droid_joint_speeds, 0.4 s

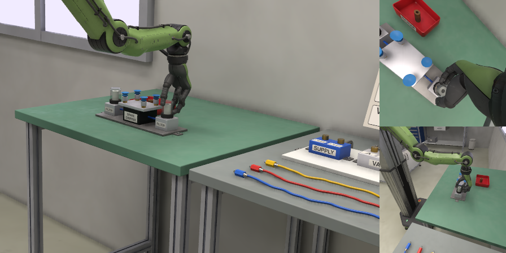R joints 36 1 57 -89 -4, 558 -165 922, -55 -5 -83, 83 5 -55, 41, tips 13 19 124, 24 73 125, 6 78 126, -10 41 58. Torso joints 871. Base. Camera -893 -1442 1354, 75 61 -25, 64 -77 4

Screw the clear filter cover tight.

[-0.12, 0.07, 0.21, -0.12, 1.49, 0.73, 0.000, 0.000, 0.000, 0.000, 0.000, 0.000, 0.000, 0.000, 0.000, 0.000, 0.003, -0.003, 0.000, 0.000, 0.000, 0.000]
